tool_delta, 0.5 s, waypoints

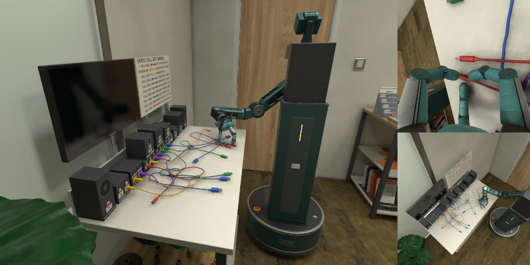R 184 522 1197, 24 81 -53, -33 58 74, 21, tips 0 -19 137, 16 9 136, -16 9 137. Base. Camera 535, 0 35 94, 100 1 0

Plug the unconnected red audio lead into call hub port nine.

R500504506500500500485t500507500i494496500m508495500 B500500500
